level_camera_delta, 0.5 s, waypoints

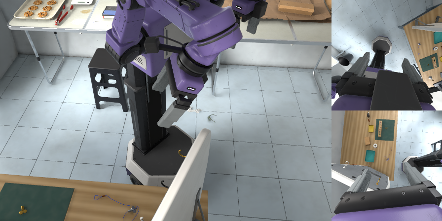R -12 460 428, -46 89 0, -14 -7 99, 94. L 219 471 707, 0 100 0, -71 0 -70, 94. Camera 1077, -1 75 66, 100 1 0

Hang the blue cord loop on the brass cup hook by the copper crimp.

R539583517531485465500 L500500500
